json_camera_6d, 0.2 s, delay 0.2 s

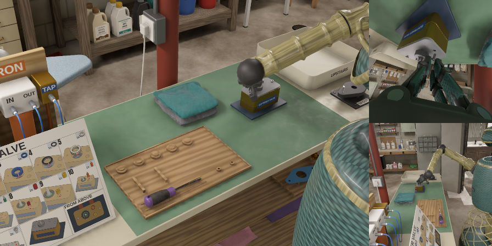R 242 -153 1734, 14 3 99, -98 -14 15, 9. Base. Camera 1043, 3 -80 -60
{"arm": {"position": [0.242, -0.153, 1.734], "rotation": [-0.147, 0.989, -0.011, -0.979, -0.143, 0.146], "gripper": 0.009}, "base": [0.000, 0.000, 0.000]}

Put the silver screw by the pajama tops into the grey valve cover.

{"arm": {"position": [0.242, -0.150, 1.732], "rotation": [-0.132, 0.985, 0.111, -0.979, -0.147, 0.142], "gripper": 0.006}, "base": [0.000, 0.000, 0.000]}
